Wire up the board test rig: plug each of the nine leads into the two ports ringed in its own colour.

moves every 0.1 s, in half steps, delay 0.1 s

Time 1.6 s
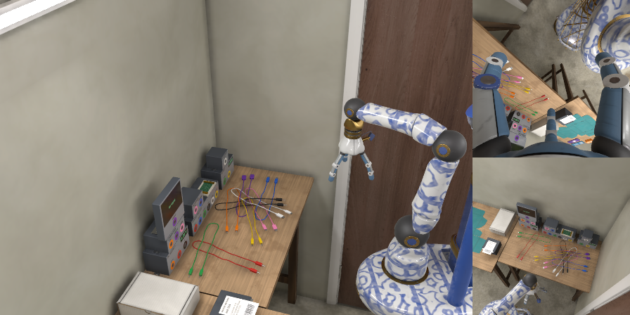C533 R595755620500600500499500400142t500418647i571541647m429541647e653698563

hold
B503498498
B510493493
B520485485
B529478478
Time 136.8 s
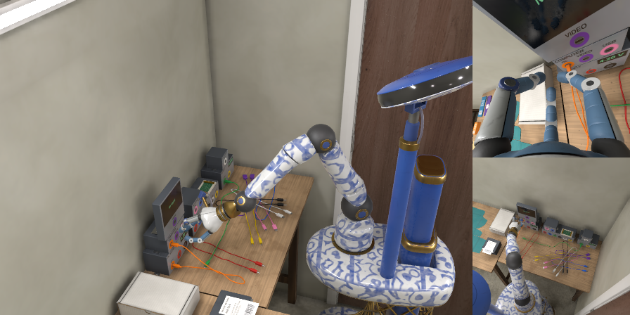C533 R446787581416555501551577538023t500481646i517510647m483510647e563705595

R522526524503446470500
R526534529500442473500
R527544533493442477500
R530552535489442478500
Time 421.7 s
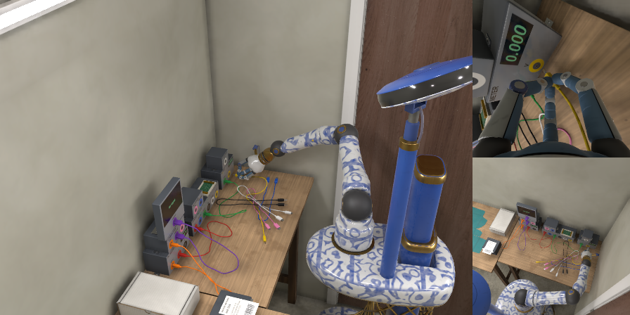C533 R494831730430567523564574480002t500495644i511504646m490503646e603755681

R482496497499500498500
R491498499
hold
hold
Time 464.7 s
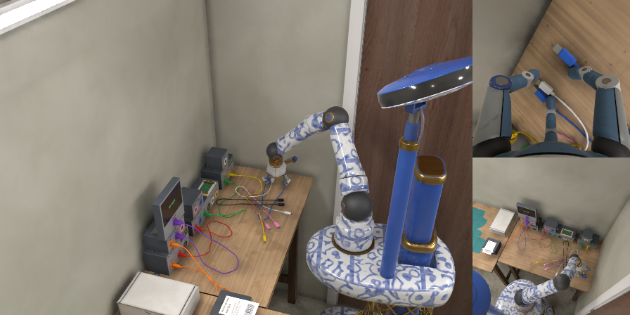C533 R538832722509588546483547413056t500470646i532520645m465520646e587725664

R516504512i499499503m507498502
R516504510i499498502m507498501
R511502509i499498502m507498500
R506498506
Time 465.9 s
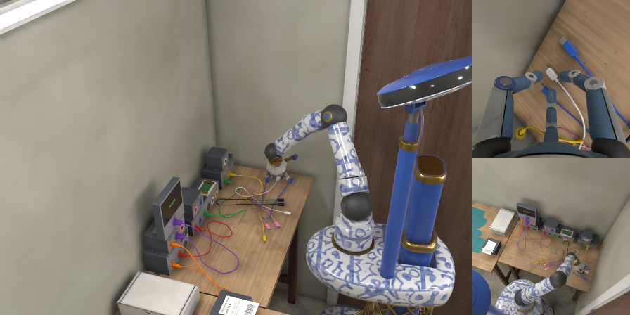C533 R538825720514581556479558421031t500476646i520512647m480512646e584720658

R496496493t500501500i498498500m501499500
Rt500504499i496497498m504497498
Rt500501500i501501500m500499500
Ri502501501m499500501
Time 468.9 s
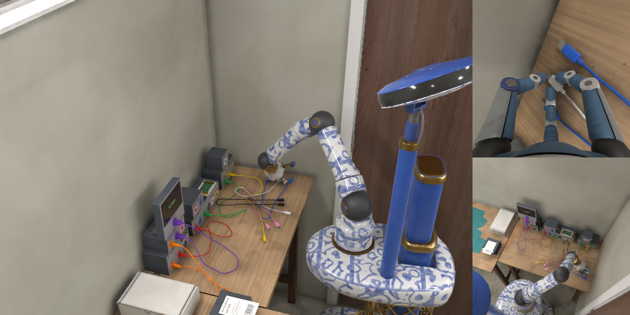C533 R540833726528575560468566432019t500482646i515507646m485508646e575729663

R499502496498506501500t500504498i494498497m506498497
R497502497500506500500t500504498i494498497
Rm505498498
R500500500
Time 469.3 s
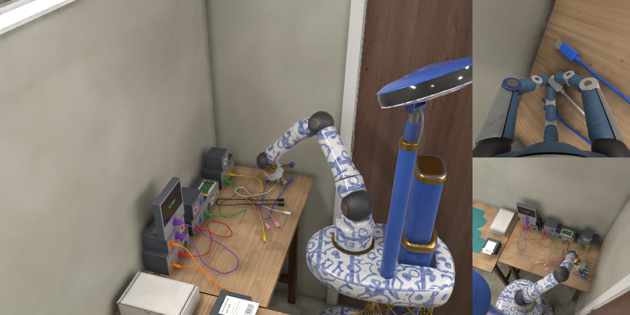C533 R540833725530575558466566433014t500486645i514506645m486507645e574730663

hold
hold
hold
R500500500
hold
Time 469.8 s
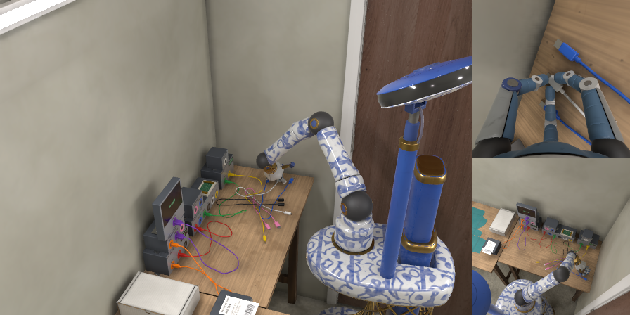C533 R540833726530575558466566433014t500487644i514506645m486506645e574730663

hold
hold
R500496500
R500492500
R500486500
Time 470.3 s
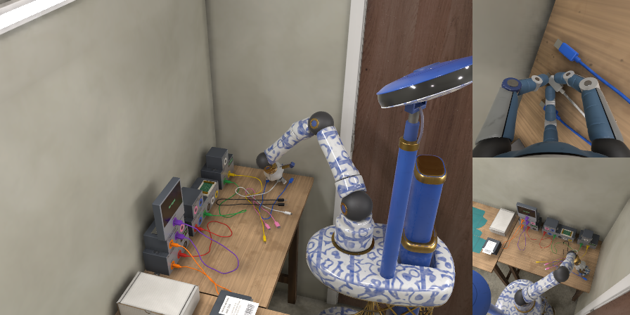C533 R540833726530575558466566433014t500487644i514506645m486506645e574730663

R499484498
R507480496e513488496
R514480491
R527484487502502499500
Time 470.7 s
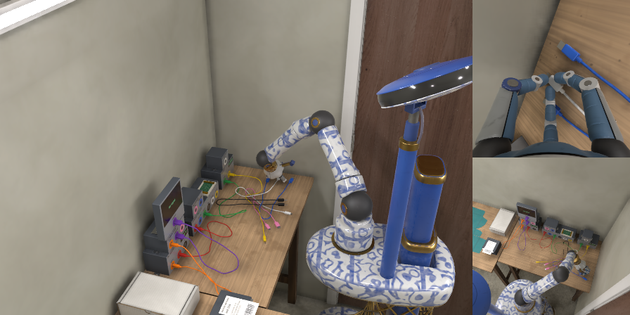C533 R540830725530575559466566433014t500487644i514506645m486506645e575728662

R534488483504504499500
R540494481503504497500
R539498483503504497500
R531502486
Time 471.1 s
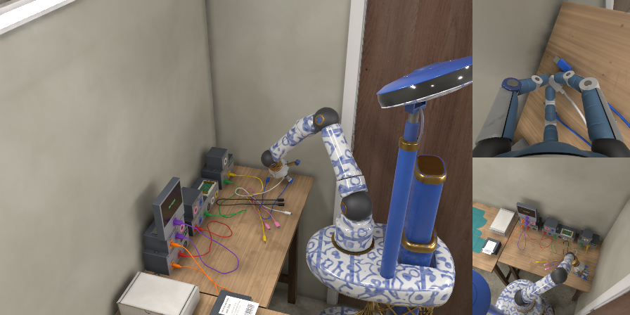C533 R547827722532574559465567435014t500487644i514506645m486506645e578723659

R522502489
R511502494
hold
hold
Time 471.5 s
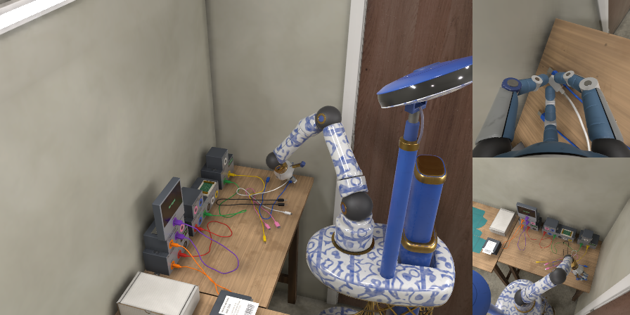C533 R552828719533573560465568436014t500487644i514506645m486506645e579722658

R500500500
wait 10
R503500501
R505502503
R505504503502498499500
R503506503504498499500
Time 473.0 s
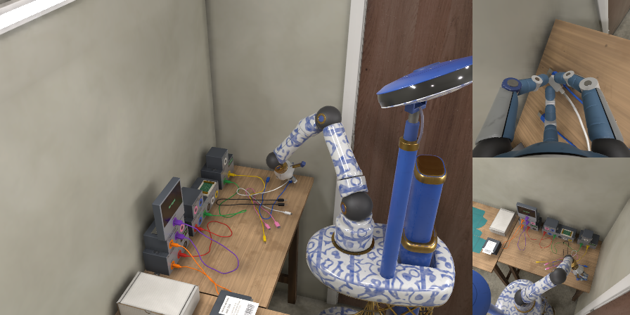C533 R552828720533573560465568436014t500487644i514506645m486506645e579722658

R503506501504498499500
R500506500505498496500
R499506498
R499506498504500499500
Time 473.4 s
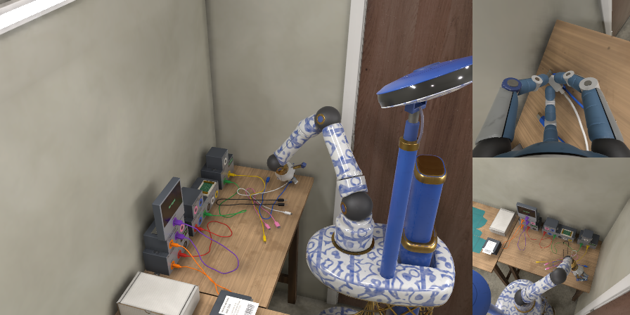C533 R552829720533571562467570437014t500487644i514506645m486506645e578723659

hold
R500502500
hold
hold
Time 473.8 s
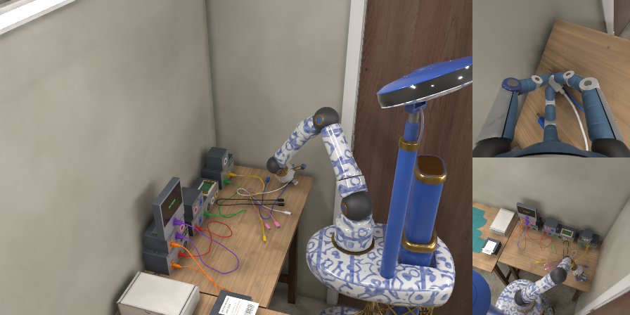C533 R552830720533570563467572438014t500487644i514506645m486506645e577723659

hold
hold
hold
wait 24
R500500500503500497500t500498501i498501500m502501500
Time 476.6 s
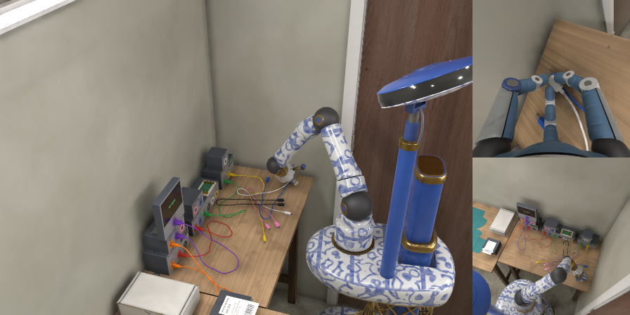C533 R552830720533570563467572438014t500487644i514506645m486506645e577723659

R500500500507500496500
R499502498511500494500t500498501e487512506
R499504496513500494500
R499506496514500491500
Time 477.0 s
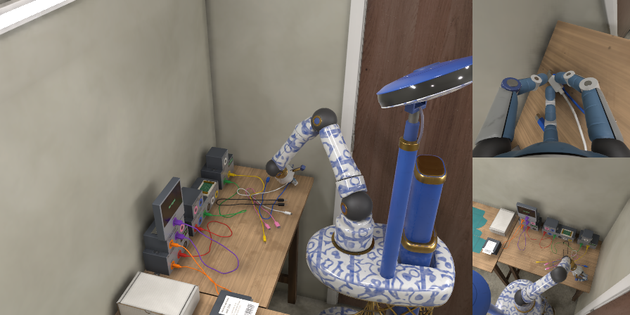C533 R552830720536565567470576442016t500485645i514507646m485506646e576724659

R498506494516500491500
R498508494518500490500
R498506494518500492500
R497506497515500493500
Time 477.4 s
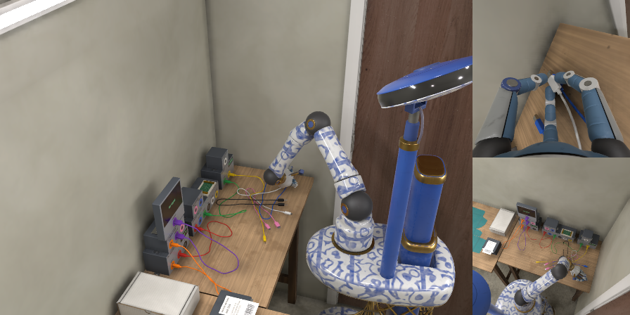C533 R552831719539555574475584452016t500485645i514506646m485506646e570728660

R499504496513500494500
hold
R499502498504500499500
hold
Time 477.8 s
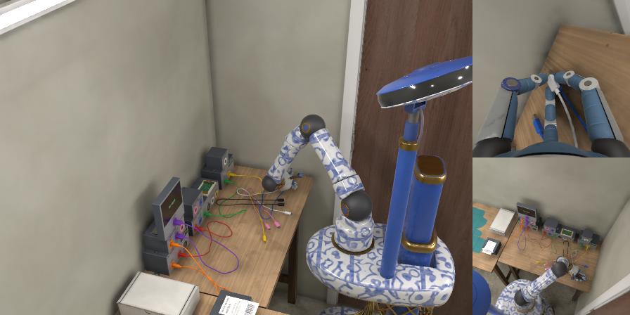C533 R552832719541548578478588458016t500485645i514506646m485506646e565732661

hold
R500502500
R500504500
R500504500
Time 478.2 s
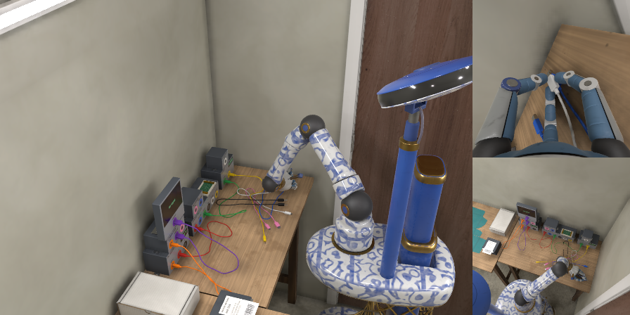C533 R552832719541547578478588458016t500485645i514506646m485506646e565732661

R500504500
hold
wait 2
Rt500503499i493498497m507499497
Rt500508496i487494493m513495493
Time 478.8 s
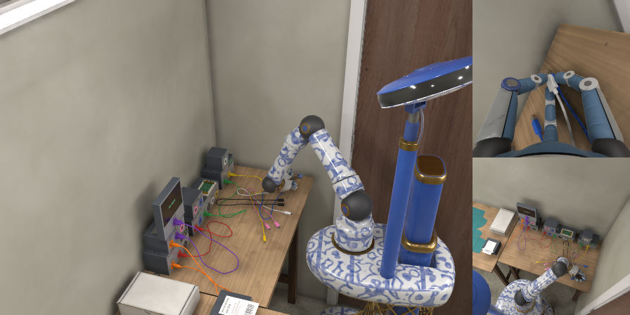C533 R552833719541547578478588458016t500485645i514507646m485506646e565732661

Rt500512494i482491490m518492490
hold
R500500500t500508496i483493490
hold
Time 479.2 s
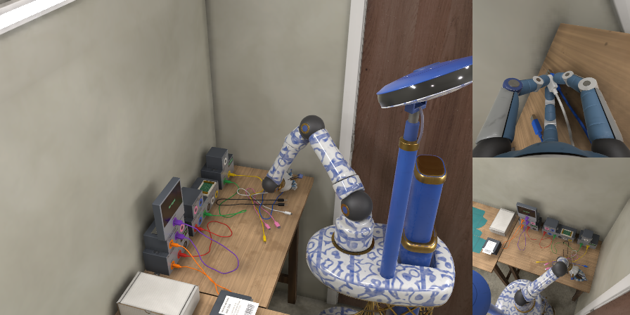C533 R552833719541547578478588458010t500489644i513505645m486505645e565733661

hold
Ri483494490m518494490
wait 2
R500498500
R500496500
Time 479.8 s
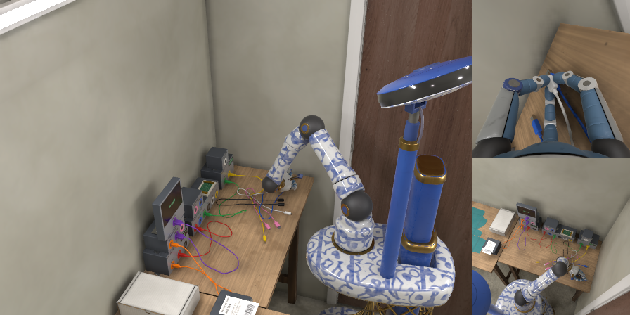C533 R552833719541547578478588458010t500489644i513505645m486505645e565733661

R500494500i482494490
R500492500m518495490
R500492500
R500492500
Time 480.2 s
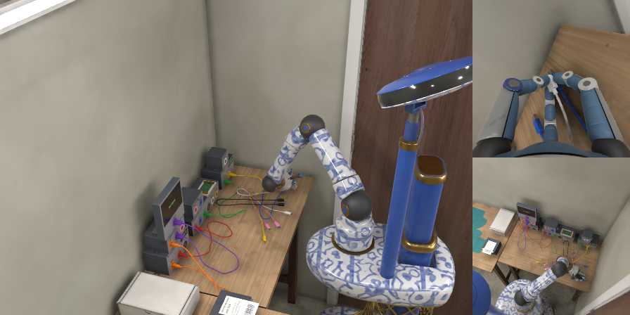C533 R551832719541547578478588458010t500489643i513505645m486505645e565732661

hold
Ri482495490
hold
Rt500507497
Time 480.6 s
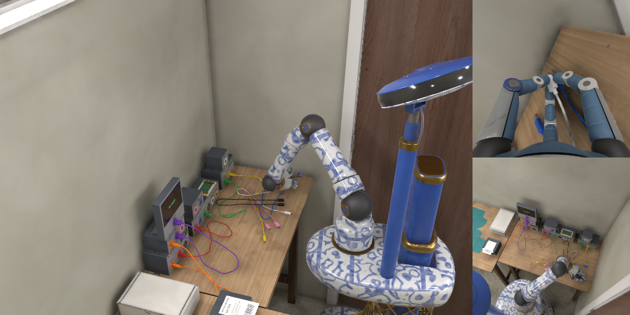C533 R551831719541547578478588458010t500489643i513505645m486505645e565731660

Rm519495490
R500490500500502500500
R497472499499504503500
R492448494497506509500e527462479
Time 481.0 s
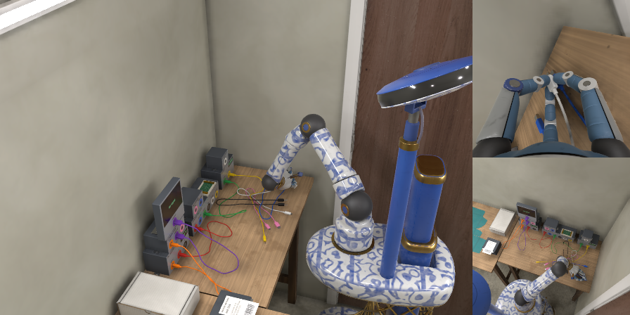C533 R551830719542547578477588458010t500489644i513505645m486505645e565731660

R487426492494508514500i481495489e540446466
R476422491488496516500e549434455
R463434491481470514500m519495490e557432448
R458450492480450509500
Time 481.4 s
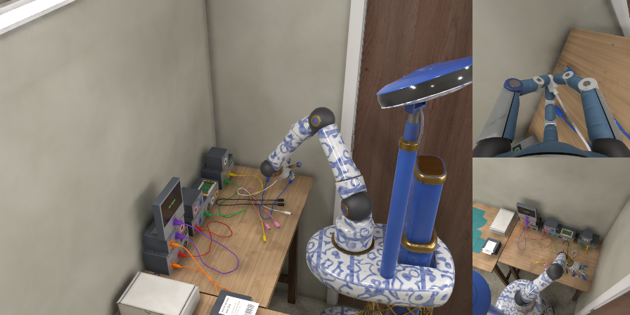C533 R547816717536556575469583453010t500489644i512505645m486505645e572720653

R459466496480442502500
R460476498480440498500
R460482500482440497500t500506497
R460484500484440497500
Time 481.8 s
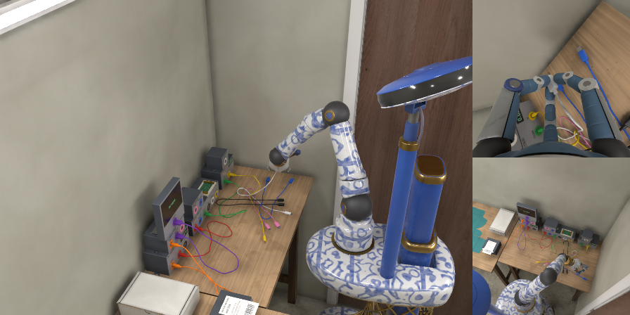C533 R538809716505567574492574433010t500490644i512506645m486505645e583710644

R458488501486438494500m520496490
R456488501487438493500
R454488502492438494500
R449490504497438497500i480495489e523506514
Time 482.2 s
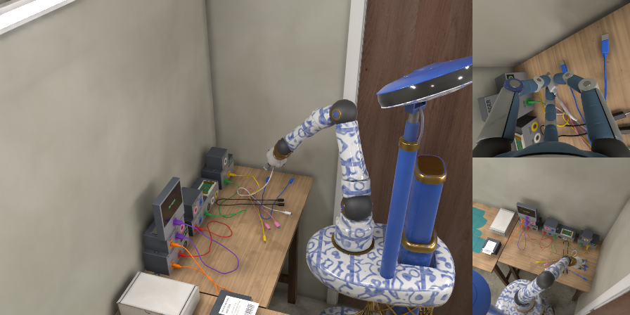C533 R528807716478574563526567430010t500490644i513506645m487506645e589706639

R446492507500438500500m520495489e524512528
R440494509504438507500
R434494510511440513500e501520535
R430500510512442519500e479524532
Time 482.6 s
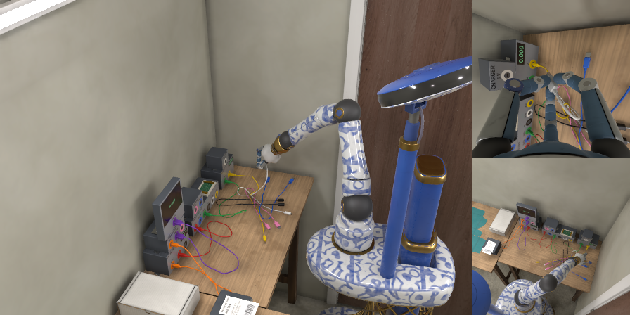C533 R518806717457574551550567445010t500490644i513506645m487506645e593708644

R424504512513446527500
R423500522515454535500t500505497
R431506522511460534500i480495489
R438508516507468527500
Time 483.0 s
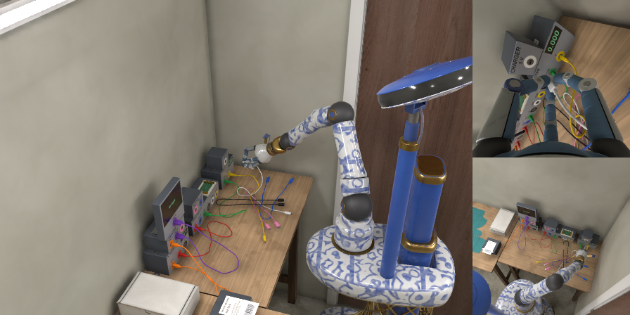C533 R500805719426558534552582475010t500490644i513506645m487506645e590715653

R445512513502476520500
R457512510500486515500
R473510507501494508500
R485504505501496504500
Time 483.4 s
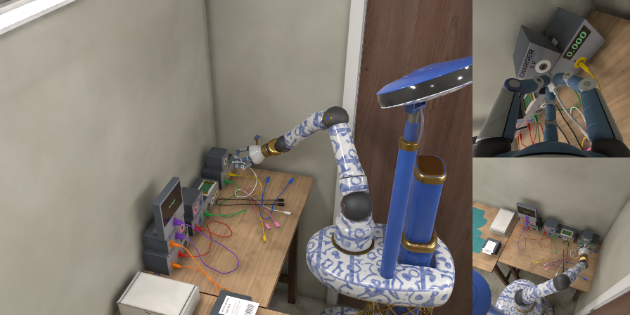C533 R489807722415547523544588484010t500490644i513506645m487506645e587725663

R492502502
R496502501i480496489
hold
Rt500504498
hold
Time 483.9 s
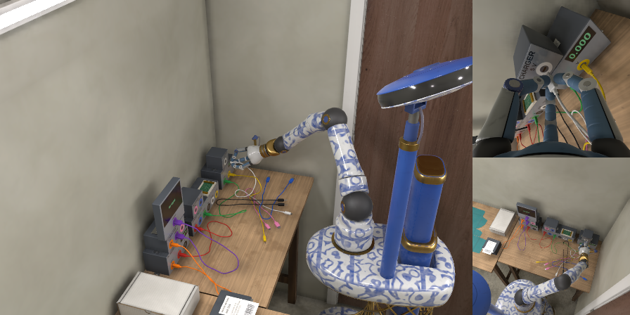C533 R487808722414546522544589485010t500490643i512506645m486506645e586727665

hold
R492500502503504501500
R484502503503506503500
R485502500
R492500501503502501500
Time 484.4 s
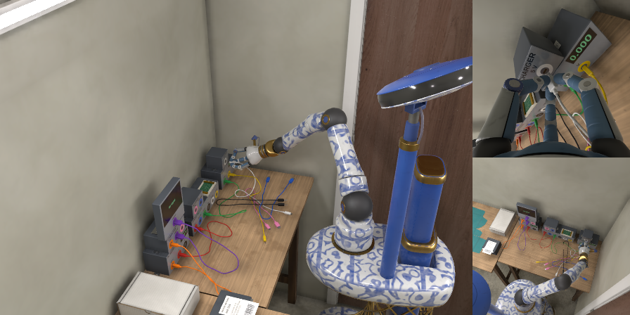C533 R486808723414545524542589485010t500490644i512506645m486506645e586728665

hold
Rm521495489
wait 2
Rt500508496i474492483m526492483
Rt500509495i473491482m528491482
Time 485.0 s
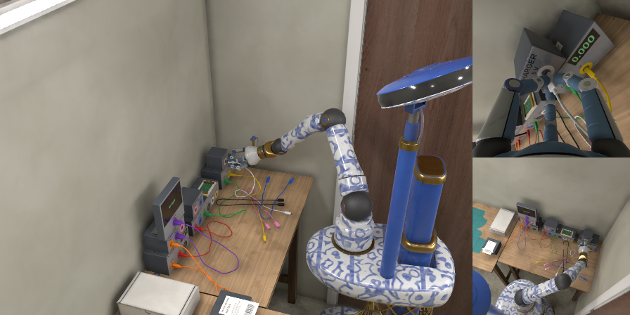C533 R485808723414544525542590486010t500490644i512506645m487506645e585728665

R499500503i472491482
R495500504t500509495i472491481
R494500502m528491481
R494500500
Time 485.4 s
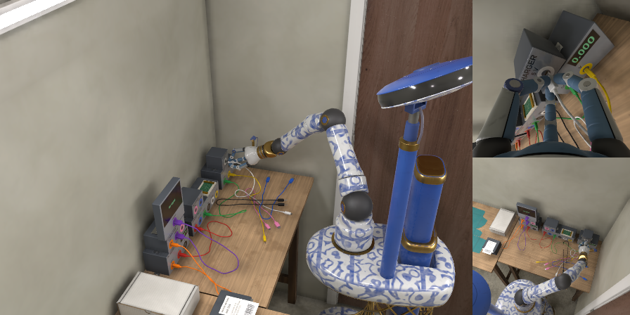C533 R484808723414544525542590486009t500490643i512506645m487506645e585728666

R496498499
R494498502t500508496
R494498502m528492482
R492498502i473492482m527492483
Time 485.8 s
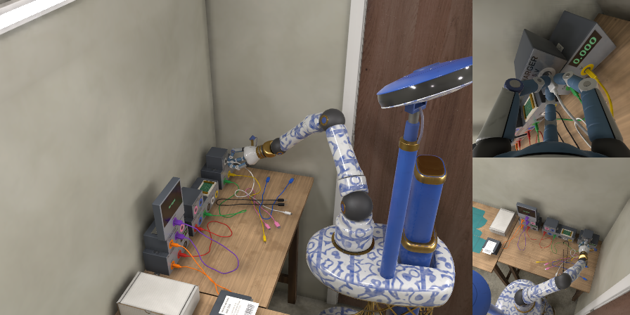C533 R484808723414544525542590486009t500491643i512506645m487506645e584729666

R490498503
R490498503t500507496
R490498503
hold
